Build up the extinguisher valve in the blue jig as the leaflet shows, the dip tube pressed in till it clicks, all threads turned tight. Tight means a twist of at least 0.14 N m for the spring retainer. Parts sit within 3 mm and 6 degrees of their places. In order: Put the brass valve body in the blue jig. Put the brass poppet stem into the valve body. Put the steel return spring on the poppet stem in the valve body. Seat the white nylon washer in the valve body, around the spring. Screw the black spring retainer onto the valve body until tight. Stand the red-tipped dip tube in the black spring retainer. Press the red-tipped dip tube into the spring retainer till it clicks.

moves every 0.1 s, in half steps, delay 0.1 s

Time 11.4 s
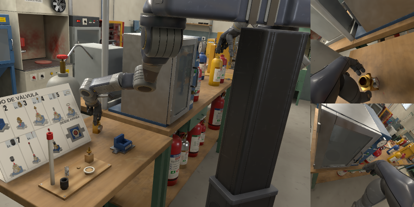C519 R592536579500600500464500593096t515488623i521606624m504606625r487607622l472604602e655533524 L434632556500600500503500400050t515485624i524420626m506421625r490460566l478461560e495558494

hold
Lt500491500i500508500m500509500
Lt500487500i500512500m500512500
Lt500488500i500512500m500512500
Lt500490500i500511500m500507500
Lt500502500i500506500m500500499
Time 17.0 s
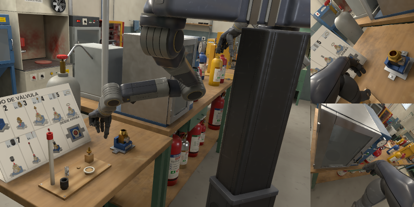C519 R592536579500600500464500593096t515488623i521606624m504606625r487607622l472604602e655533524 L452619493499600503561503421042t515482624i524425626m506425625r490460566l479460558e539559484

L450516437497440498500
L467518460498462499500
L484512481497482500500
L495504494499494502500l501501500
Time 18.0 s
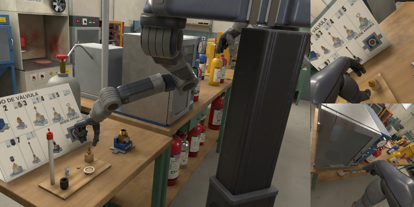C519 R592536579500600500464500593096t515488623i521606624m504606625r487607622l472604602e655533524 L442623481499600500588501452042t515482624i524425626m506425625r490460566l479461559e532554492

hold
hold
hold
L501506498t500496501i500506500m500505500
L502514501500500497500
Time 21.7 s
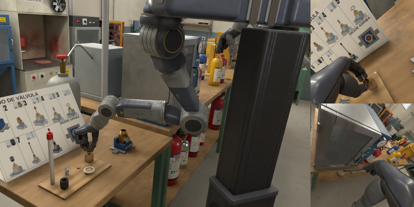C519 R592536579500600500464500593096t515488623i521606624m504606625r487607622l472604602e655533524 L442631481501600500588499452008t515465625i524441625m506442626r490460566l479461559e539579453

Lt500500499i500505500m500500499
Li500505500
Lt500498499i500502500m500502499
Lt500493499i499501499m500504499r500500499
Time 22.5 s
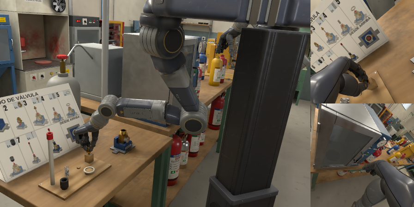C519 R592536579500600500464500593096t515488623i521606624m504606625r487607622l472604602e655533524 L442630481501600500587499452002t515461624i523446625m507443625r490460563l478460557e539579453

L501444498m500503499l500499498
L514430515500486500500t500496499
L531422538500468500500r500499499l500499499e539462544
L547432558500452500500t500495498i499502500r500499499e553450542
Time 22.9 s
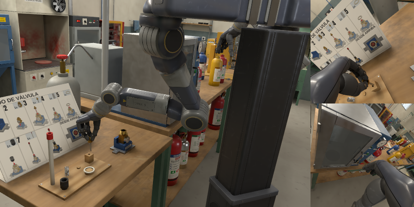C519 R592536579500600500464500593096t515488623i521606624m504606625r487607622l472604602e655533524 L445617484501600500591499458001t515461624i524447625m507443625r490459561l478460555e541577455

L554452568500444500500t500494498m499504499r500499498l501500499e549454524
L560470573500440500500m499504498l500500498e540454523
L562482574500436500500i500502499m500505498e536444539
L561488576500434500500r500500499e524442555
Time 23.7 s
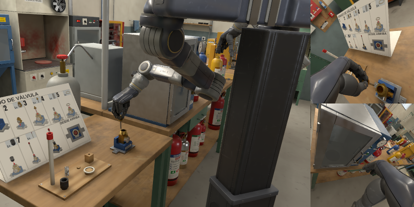C519 R592536580500600500464500593096t515488623i521606624m504606625r487607622l472604602e655533524 L471607516500600500590500545000t516460624i524448625m507444625r490458558l478459553e555556474

L508508506
L500502497
hold
hold
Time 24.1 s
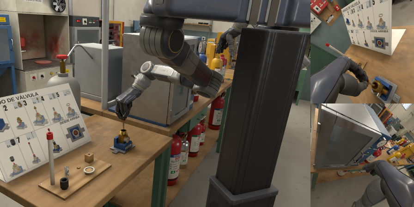C519 R592536579500600500464500593096t515488623i521606624m504606625r487607622l472604602e655533524 L473608518500600500586500551000t516460624i524448625m507444625r490458558l478459553e553554477

L502502504494500505500
L504508508486500509500
L502516504
L500524497
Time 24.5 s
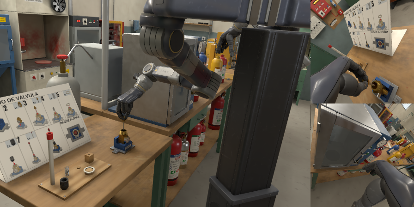C519 R593536579500600500464500593096t515488623i521606624m504606625r487607622l472604602e655533524 L473610520496600494586507551000t516460624i524448625m507444625r490458558l478459553e552555477

L501534496500500500500e492506501
L500540497
L498540496
L498538496
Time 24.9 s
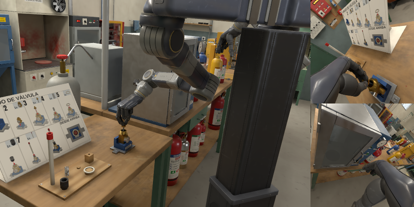C519 R592536579500600500464500593096t515488623i521606624m504606625r487607622l472604602e655533524 L473617519495600493586507551000t516460624i524448625m507444625r490458558l478459553e550557477

L498530499
L498520499
L500508497
hold
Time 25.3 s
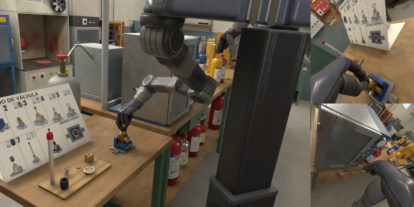C519 R593536579500600500464500593096t515488623i521606624m504606625r487607622l472604602e655533524 L473623520495600493586507551000t515460624i524448625m507444625r490458558l478459553e548560476

hold
hold
L498504496t500498499i500501500m500503499
Lt501500500i500499500m500501500
L498502496t500501500i500498500m500498500
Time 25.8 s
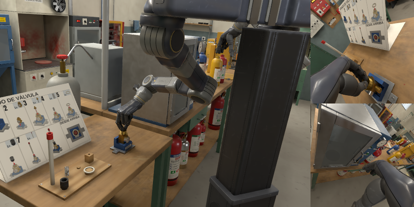C519 R592536579500600500464500593096t515488623i521606624m504606625r487607622l472604602e655533524 L473623520496600494586507551000t516460624i524448625m507444626r490458558l478459553e548560476

Lt500503500i500497500m500497500
L500500497t500504500i500496500m500496499
L498496496t500510500i500491500m500493499r500500502l500500502
L496490495500498500500t500516501i500487501m500490500r500502503l501502503
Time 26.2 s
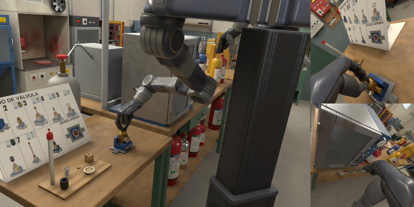C519 R592536579500600500464500593096t515488623i521606624m504606625r487607622l472604602e655533524 L473623519496600493586507551005t516462623i524445625m507440626r490458558l478459553e548560476

L492484487500492500500t499511500r500503504l501502503
L470484453501470498500t499505500m499496500r500502503l501501503e490488523
L447486420503448500500i500498500r500500502e476486535
L434492405503436500500r500500502l500500502e459490542
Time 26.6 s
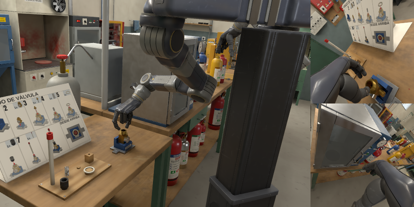C519 R593536579500600500464500593096t515488623i521606624m504606625r487607622l472604602e655533524 L470620515497600493580507560029t515475624i524432626m507431625r490461562l479461556e548558478

L430496400504432498500r500500502l500500502e444494545
L430500397504432498500e432496547
L432504397503432500500r500499501e421498546
L434506398503432502500r500499501l500500501e407498540
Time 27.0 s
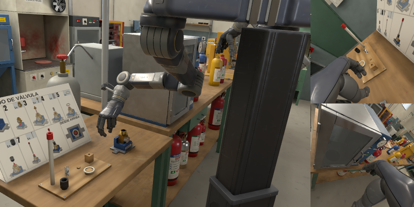C519 R592536579500600500464500593096t515488623i521606624m504606625r487607622l472604602e655533524 L455619494501600495541504591029t515475624i524431626m506431625r490461565l479461559e537557488

L433508400503432502500e395498534
L434514398503432502500e381498526
L433520400503434502500e372500514
L435528404503438502500e368500499
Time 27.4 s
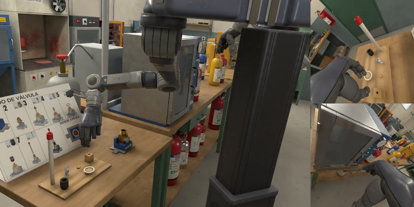C519 R593536579500600500464500593096t515488623i521606624m504606625r487607622l472604602e655533524 L441621473501600498490502599029t515475624i524431626m506431625r490460566l479461560e514556496

L442534414502444501500
L462534441500462503500
L482530467500480503500
L495518486
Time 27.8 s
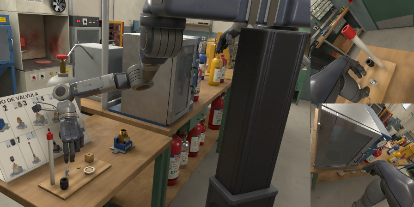C519 R592536579500600500464500593096t515488623i521606624m504606625r487607622l472604602e655533524 L428629456501600500451500587029t515475624i524431626m506431625r490460566l479461560e489557494

hold
L501498498500500500500
hold
L500500497
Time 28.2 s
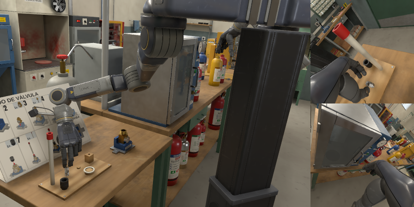C519 R592536579500600500464500593096t515488623i521606624m504606625r487607622l472604602e655533524 L428631455500600500449500586029t515475624i524431626m506431625r490460566l479461560e487558492

L501506498
L504514501
L504520501
L501526498
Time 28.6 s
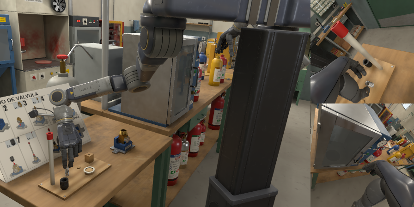C519 R592536579500600500464500593096t515488623i521606624m504606625r487607622l472604602e655533524 L428632455500600500448500586029t515475624i524431626m506431625r490460566l479461560e487558492

L500524497
L501520498
L501512498
hold
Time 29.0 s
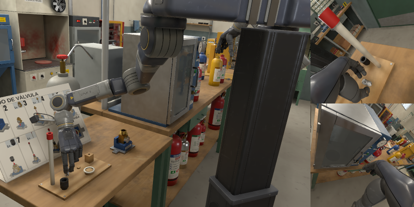C519 R592536579500600500464500593096t515488623i521606624m504606625r487607622l472604602e655533524 L428637455500600500449500586029t515475624i524431626m506431625r490460566l479461560e487560490

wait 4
L501498498
hold
hold
hold
Lt500496501i500506500m500505500
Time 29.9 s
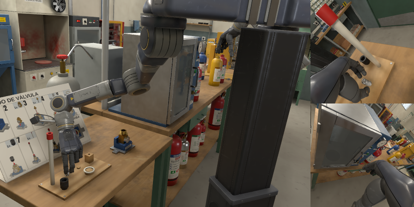C519 R592536579500600500464500593096t515488623i521606624m504606625r487607622l472604602e655533524 L428638455500600500449500586029t515475624i524431626m506431625r490460566l479461560e487560490

hold
Lt500496500i500506500m500505500
L500500497t500495500i500506500m500505500
Lt500495500i500506500m500505500
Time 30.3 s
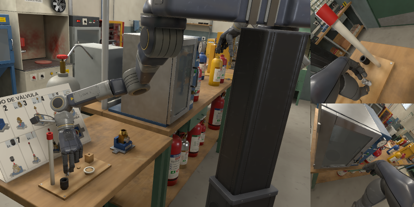C519 R592536579500600500464500593096t515488623i521606624m504606625r487607622l472604602e655533524 L428638455500600500449500586019t515471625i524438626m506436625r490460566l479461560e487560490

L500498497t500495500i500506500m500505500
Lt500495500i500506500m500505500
Lt500499500i500503500m500505500
Li499501499m500505500
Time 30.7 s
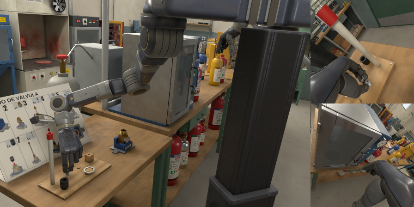C519 R592536579500600500464500593096t515488623i521606624m504606625r487607622l472604602e655533524 L428638455500600500449500586009t515467625i524444626m506442626r490460566l479461560e487560490

Lt501493498i499504498m500501499
Lt501489497i499505498r500500498l501500498
Lt501491498i500504499r500500497
L500494497t501493498i499504499m500502499l501500497
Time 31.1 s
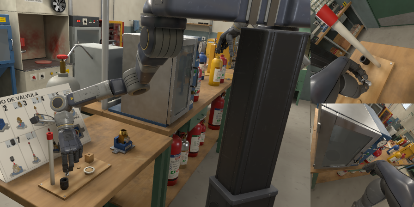C519 R592536579500600500464500593096t515488623i521606624m504606625r487607622l472604602e655533524 L428638455500600500449500586008t515466625i524444626m506442625r490460564l479461559e487560490

L500482497i499505499r500500497
L505458506500504500500m500503498l500500498e514482518
L514430521500510500500r500499498l500499498e536472532
L532420544500520500500e566474535
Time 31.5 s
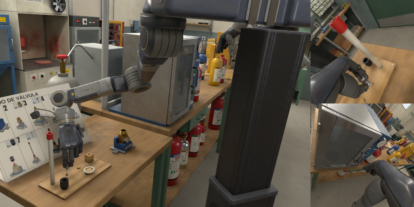C519 R592536579500600500464500593096t515488623i521606624m504606625r487607622l472604602e655533524 L429631456500600500450500587008t515466625i525444626m506442625r491460561l479461556e488559492

L552430571500534500500t501493498m500503499r499499498l500499498e600480530
L564448591500544500500t501492498i498505498e617484518
L570464600498548499500r499499498l500499498e616486505
L572474601500548500500e609488494
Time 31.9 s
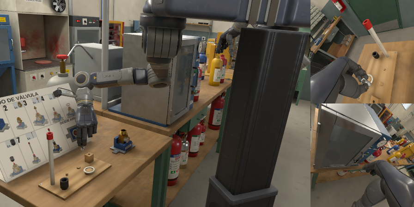C519 R592536579500600500464500593096t515488623i521606624m504606625r487607622l472604602e655533524 L441617473500600500476500597007t514466625i524445626m506442625r490459559l479460554e508554498

L570482603500548500500r500499499e599490484
L569486602500550500500e586490479
L570492603500550500500e571490478
L569498602501548498500e558492479
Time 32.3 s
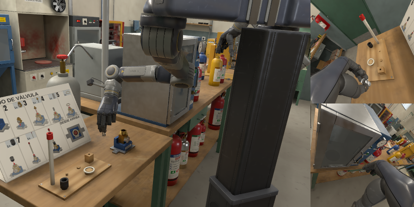C519 R592536579500600500464500593096t515488623i521606624m504606625r487607622l472604602e655533524 L457613496499600500514500599008t514466625i524445626m506442625r490458558l478459553e531551494

L567500600501548498500e544492481
L556506585501540498500e528494486
L538510556500528500500e513498492
L520510527500516500500
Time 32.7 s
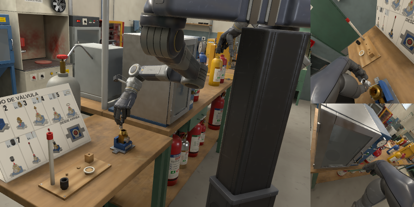C519 R593536579500600500464500593096t515488623i521606624m504606625r487607622l472604602e655533524 L471614516500600500544500590008t514466625i524445626m506442625r490458558l478459553e542550490

L506506509
hold
hold
hold
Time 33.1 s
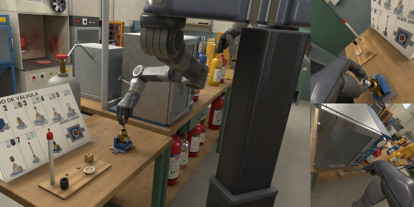C519 R592536579500600500464500593096t515488623i521606624m504606625r487607622l472604602e655533524 L473615519500600500549500587008t514466625i524445626m506442625r490458558l478459553e543550489

hold
L501502498504500505500
L501504498506500509500
L500510497t502491498r500499499
L500516497
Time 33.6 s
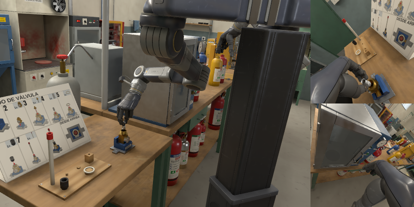C519 R592536579500600500464500593096t515488623i521606624m504606625r487607622l472604602e655533524 L473616519496600502549500587008t514466625i524445626m506442625r490458558l478459553e544551487

L498522496
L498524496
L500522497
L500516497
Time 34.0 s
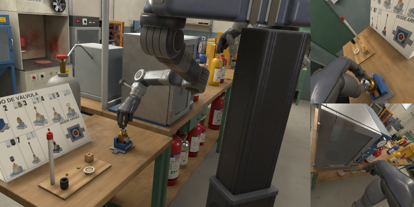C519 R592536579500600500464500593096t515488623i521606624m504606625r487607622l472604602e655533524 L473620519496600502549500587007t515466625i524444626m506442625r490457557l479459552e543553487

L500508497
hold
hold
Lt501494498i499504499
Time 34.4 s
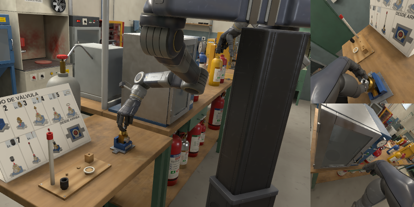C519 R592536579500600500464500593096t515488623i521606624m504606625r487607622l472604602e655533524 L473623519496600502549500587007t515466625i524444626m506442625r490457557l479459552e542554486

Lt500498500i500501500m500501500
Lt500501500i500499500m500499500
L500496497t500502500i500498500m500498500
L500494497t500503500i500497500m500496500
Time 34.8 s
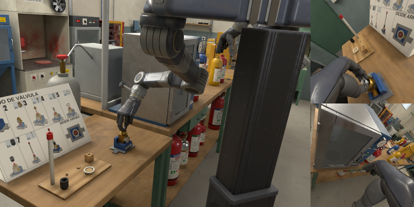C519 R592536579500600500464500593096t515488623i521606624m504606625r487607622l472604602e655533524 L473623519496600502549500587009t514467625i524444626m506442625r490457557l479459552e542554486

L500492497t500504500i500496500m500495500
L498488496t501510499i500487499m500489500r500500502l500502502
L494484491t501517499i500480499m500482500r500503504l501502503
L481480458t500517499i500480499m500483500r500501503l501502503e512498494
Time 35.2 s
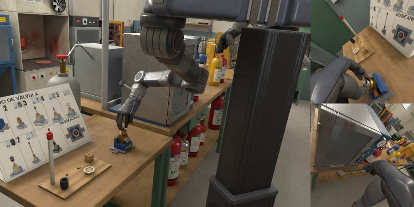C519 R592536579500600500464500593096t515488623i521606624m504606625r487607622l472604602e655533524 L473621519496600502549500587021t514472625i524438626m506435625r490457558l478459553e543554486

L466478419500500497500t500511500r500500502l500500504e518506483
L455488394r500500502e512518477
L452500384498500499500l500500503e506526475
L450510383498500499500r500500502e497528478
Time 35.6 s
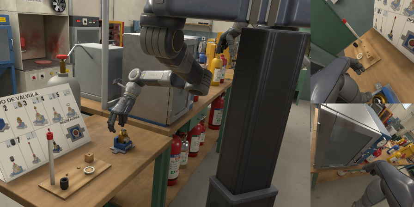C519 R593536579500600500464500593096t515488623i521606624m504606625r487607622l472604602e655533524 L466617504497600502549500587055t515488624i524418625m506418625r490459562l478461557e546555483

L451516386498500496500r500500502
L452524387r500500502
L453536390r500500502
L457550400498500499500
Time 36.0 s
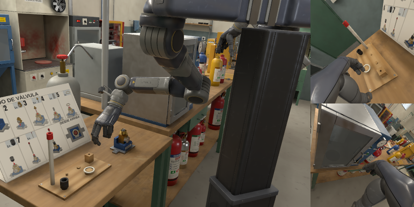C519 R592536579500600500464500593096t515488623i521606624m504606625r487607622l472604602e655533524 L455621479499600501549499587056t515489624i524418625m506418625r490459564l479461559e544562478

L464562415r500501501
L478558446r500501501
L491544476
L498524493
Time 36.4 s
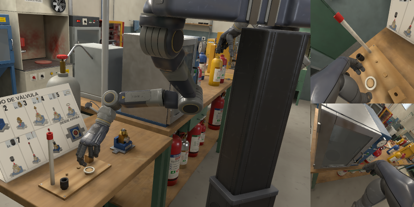C519 R592536579500600500464500593096t515488623i521606624m504606625r487607622l472604602e655533524 L447633462500600501549499587056t515489624i524418625m506418625r490460566l479461559e538570473

hold
hold
hold
L500510497498498499500
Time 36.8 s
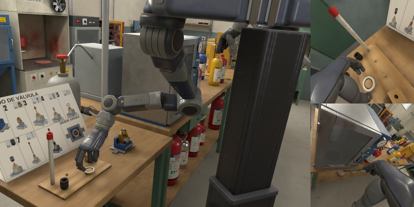C519 R592536579500600500464500593096t515488623i521606624m504606625r487607622l472604602e655533524 L447636461500600500549500587056t515489624i524418625m506418625r490460566l479461559e537571472

L501520498
L500520497
L500516497
L500516497
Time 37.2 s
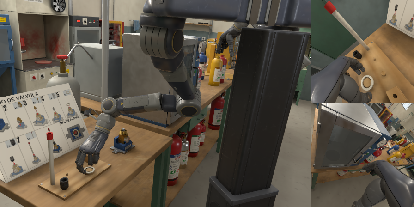C519 R592536579500600500464500593096t515488623i521606624m504606625r487607622l472604602e655533524 L447639461500600500548500588056t515489624i524418625m506418625r490460566l479461559e537571472

L500516497
L500512497
hold
hold
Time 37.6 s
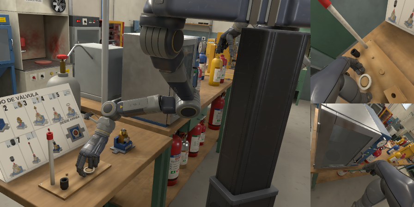C519 R592536579500600500464500593096t515488623i521606624m504606625r487607622l472604602e655533524 L447642461500600500548500588056t515489624i524418625m506418625r490460566l479461559e536572471

hold
Lt500495500i500505500m500505500
hold
L498500499t500495500i500505500m500505500
Lt500496500i500505500m500505500
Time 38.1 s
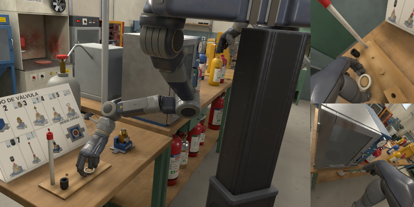C519 R592536579500600500464500593096t515488623i521606624m504606625r487607622l472604602e655533524 L447643461500600500548500588048t515485624i524422625m506422625r490460566l479461559e536572471

Lt500496500i500505500m500505500
Lt500496500i500505500m500505500
Lt500496500i500505500m500505500
Lt500501500i500504500m500501500
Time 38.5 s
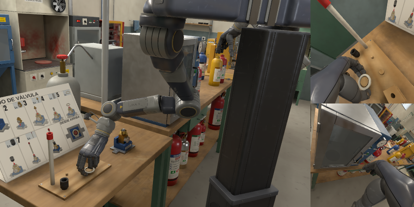C519 R592536579500600500464500593096t515488623i521606624m504606625r487607622l472604602e655533524 L447643462500600500548500588039t515481625i524428625m506428625r490460566l479461559e536572471

Lt500498499i499500500m500501499
Lt500492499i499501500m500502499r500500498l500499499
L500492497t501490498m500503499r500500497l501500497
L500480497i500503499m500504499r500500497l501499497
